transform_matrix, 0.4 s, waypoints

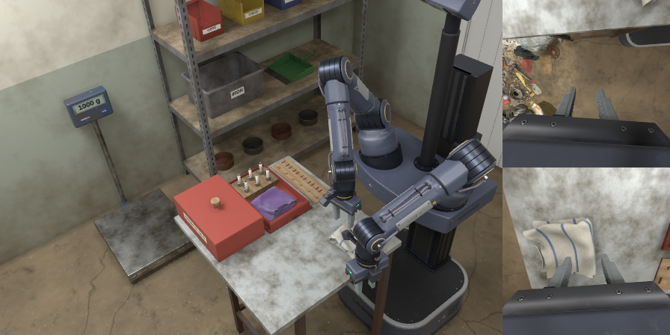R 386 1 62, -1 4 -100, 10 -99 -4, 50. L 554 266 122, 0 0 -100, -99 16 0, 35. Base. Camera 1198 813 1301, -38 -66 -65, -82 57 -9
right matrix: 0.995 0.103 -0.006 0.386 0.104 -0.994 0.039 0.001 -0.002 -0.040 -0.999 0.062; gripper: 0.050
left matrix: -0.159 -0.987 0.000 0.554 -0.987 0.159 0.003 0.266 -0.003 0.000 -1.000 0.122; gripper: 0.035
base: 0.000 0.000 0.000

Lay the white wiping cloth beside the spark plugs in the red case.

right matrix: 0.995 0.103 -0.006 0.388 0.104 -0.994 0.039 0.001 -0.002 -0.039 -0.999 0.013
left matrix: -0.159 -0.987 0.000 0.555 -0.987 0.159 0.003 0.266 -0.003 0.001 -1.000 0.122
